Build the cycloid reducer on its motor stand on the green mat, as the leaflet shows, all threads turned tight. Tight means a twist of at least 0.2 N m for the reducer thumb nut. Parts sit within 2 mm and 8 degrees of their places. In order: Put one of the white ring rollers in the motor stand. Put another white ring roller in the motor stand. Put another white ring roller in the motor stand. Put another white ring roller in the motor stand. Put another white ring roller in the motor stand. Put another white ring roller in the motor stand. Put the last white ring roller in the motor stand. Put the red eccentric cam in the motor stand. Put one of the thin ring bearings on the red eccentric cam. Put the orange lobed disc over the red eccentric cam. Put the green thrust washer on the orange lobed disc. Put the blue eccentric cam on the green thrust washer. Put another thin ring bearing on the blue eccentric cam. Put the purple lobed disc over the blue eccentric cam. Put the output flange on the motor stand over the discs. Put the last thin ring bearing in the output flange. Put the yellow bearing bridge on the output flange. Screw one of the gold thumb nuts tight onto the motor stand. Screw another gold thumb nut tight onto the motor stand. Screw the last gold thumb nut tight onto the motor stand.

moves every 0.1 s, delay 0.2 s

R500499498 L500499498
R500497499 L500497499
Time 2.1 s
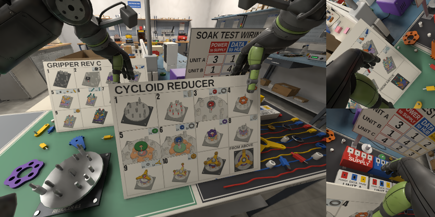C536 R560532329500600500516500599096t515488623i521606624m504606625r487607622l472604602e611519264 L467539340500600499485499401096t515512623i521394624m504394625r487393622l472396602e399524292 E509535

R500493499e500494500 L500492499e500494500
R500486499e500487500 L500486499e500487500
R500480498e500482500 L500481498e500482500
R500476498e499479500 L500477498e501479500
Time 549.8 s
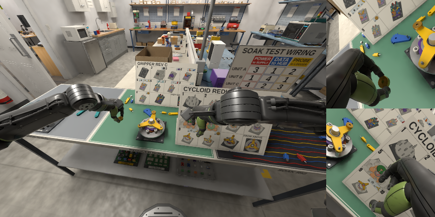C542 R533587318500600500489500599025t515519624i515575625m507544574r490540566l479539559e613550288 L448599341500600500487500401011t516471624i515436626m507455563r490457556l478459551e380563276 E500541

L514499499500482500500e519501523
L514499499500482500500
L514500498500481500500
L514499499500481500500
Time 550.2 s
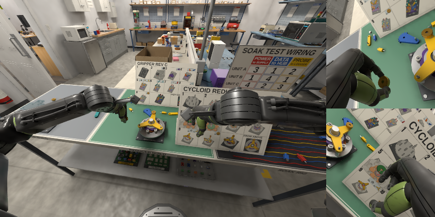C542 R533587317500600500489500599025t515519624i515575625m507544574r490540566l479539559e613550288 L454599341500600500515500401011t516471624i515436626m507455563r490457556l478459551e387563285 E500541

L513500499500481500500
L514501498500481500500e525491520
L515502498500482500500e526484519
L516502498500483501500e526484518
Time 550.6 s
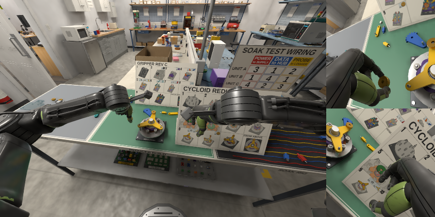C542 R533587317500600500489500599025t515519624i515575625m507544574r490540566l479539559e613550288 L460600341500600500543500410011t516471624i515436626m507455563r490457556l478459551e397564294 E500541

L517505497500485500500e526487516
L515506497500488500500t500488497i503515496e522489513
L512506498500492500500e517492508
L507503498500496500500e511495505
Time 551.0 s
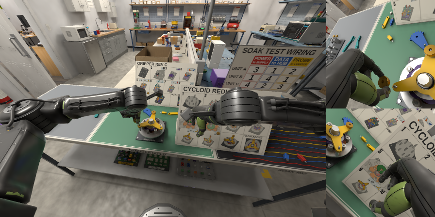C542 R533587317500600500489500599025t515519624i515575625m507544574r490540566l479539559e612550288 L467602340500600500564500423011t516471624i515436626m507455563r490457556l478459551e408558302 E500541

hold
L499499499
hold
hold
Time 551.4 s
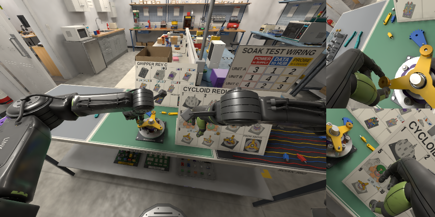C542 R533588317500600500489500599025t515519624i515575625m507544574r490540566l479539559e612550288 L469604340499600500568500427011t515472624i516437626m507455563r490457556l478459551e413555304 E500541

hold
hold
L499498498
hold
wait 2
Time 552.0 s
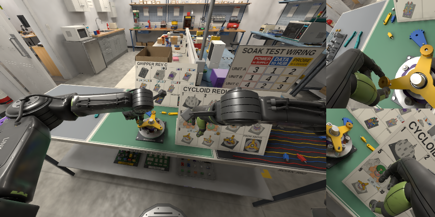C542 R533587317500600500489500599025t515519624i515575625m507544574r490540566l479539559e612550288 L469604340499600500568500426011t515472624i516437626m507455563r490457556l478459551e413556304 E500541

L500503499500506500500t502486496i501513495e496495498
L500506499500511500500e493489496
L499505499e495489497
L498503499500502500500e497491498
L498501499e499493499
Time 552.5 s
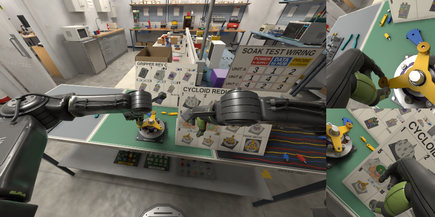C542 R533588317500600500489500599025t515519624i515575625m507544574r490540566l479539559e612550288 L469605340499600500561500421011t516472624i515437626m507455563r490457556l478459551e411553303 E500541

L498501499e498494499
L499500499t500487496
L499502499
hold
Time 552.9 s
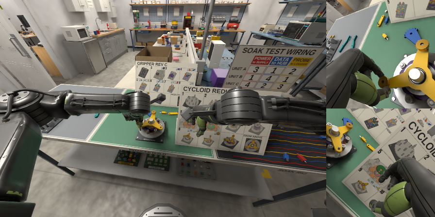C542 R533587317500600500489500599025t515519624i515575625m507544574r490540566l479539559e612550288 L469606340499600500560500420011t516472624i515437626m507455563r490457556l478459551e410550303 E500541

hold
hold
L500500499
L500501499
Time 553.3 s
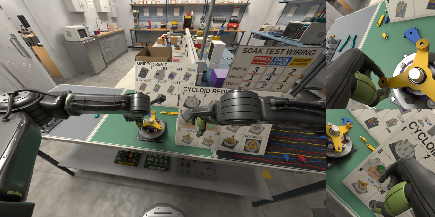C542 R533588317500600500489500599025t515519624i515575625m507544574r490540566l479539559e613550288 L469607340499600500560500420011t516472624i515437625m507455563r490457556l478459551e410550303 E500541

L500501499
L500501499
hold
L499499499500504500500
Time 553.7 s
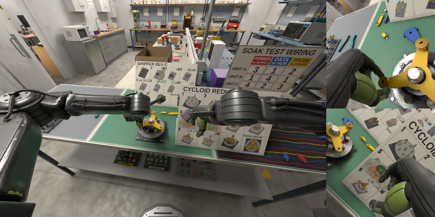C542 R533587317500600500489500599025t515519624i515575625m507544574r490540566l479539559e612550288 L469608340499600500560500420011t516472624i515437625m507455563r490457556l478459551e410550303 E500541

L499499499500522500500
L500499500500537500500
L499499500500527500500
L499499499500510500500
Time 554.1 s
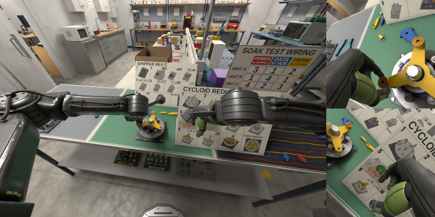C542 R533588317500600500489500599025t515519624i515575625m507544574r490540566l479539559e612550288 L469608340499600500548500412011t516472624i515437625m507455563r490457556l478459551e407550301 E500541

hold
hold
L515500502t499490498i501510498e514498509
L525500505t500497499i501503499e522497514
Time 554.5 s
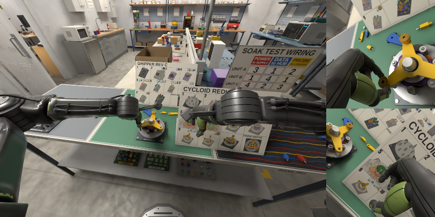C542 R533587317500600500489500599025t515519624i515575625m507544574r490540566l479539559e613550288 L469608340499600499525500403011t516472624i515437625m507455563r490457556l478459551e402551298 E500541

L510499510t503502500i500498500
L485498511t501509501i499488501m500500502r500501502l500501501
L470497500501500499500t499507501m500500504r500501504l500501503
L467499487m500501504
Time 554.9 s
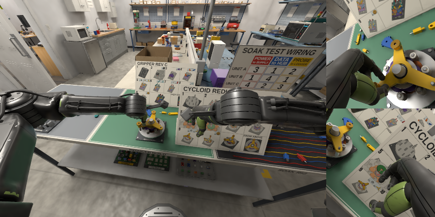C542 R533587317500600500489500599025t515519624i515575625m507544574r490540566l479539559e612550288 L474608343499600499525499403005t516468623i516441624m507455563r490457556l478459551e407550301 E500541

L477501477t492501500m500500506
L495500476t490493499m500501505r500500502l500500502
L518500484t497498500m500500502e516496511
L532500497m500500502r500500502
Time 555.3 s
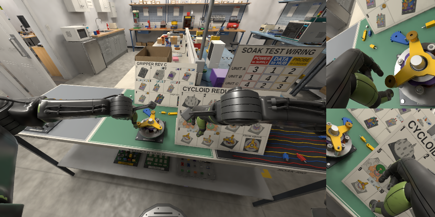C542 R533587317500600500489500599025t515519624i515575625m507544574r490540566l479539559e612550288 L464608339500600500526500403018t517477624i515431625m507456567r490458560l478460554e396551294 E500541

L531499511m500500502r500500502l501500502
L525499519t501500500i502510499m499500504r500500502
L501498520m499500502r500500502
L479497514i500502500m500500502r500500502l500500502
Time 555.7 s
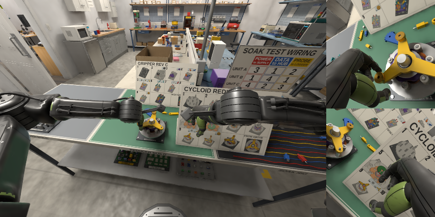C542 R534587317500600500489500599025t515519624i515575625m507544574r490540566l479539559e613550288 L474608338500600500526500403019t515475624i514426626m507456571r490458562l478460556e406550300 E500541

L468498501i500500501m500500501
L467499488t499500500
L478501479r500501501e482497486
L497501477t492492499i500500499l500501501e495496496
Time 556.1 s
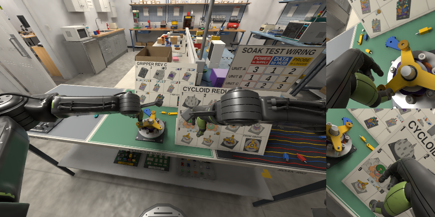C542 R533587317500600500489500599025t515519624i515575625m507544574r490540566l479539559e612550288 L469608343500600500525500403020t523479625i515431625m506457574r490458564l478460558e401550298 E500541

L519500484t498498500r500501501
L532499496t500499500
L531499510i500501500l501500501
L523499518i502510499
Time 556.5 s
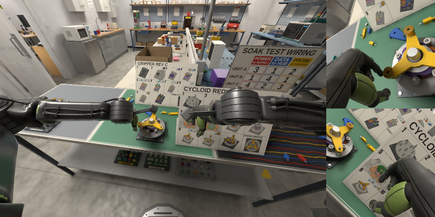C542 R534587318500600500489500599025t515519624i515575625m507544574r490540566l479539559e613550288 L467608336500600500526500403016t514475624i515430625m506457574r490459565l478461559e400550296 E500541

L500497520i501507500
L480497515i500502500
L468498502
L467500488t499500500e473499481
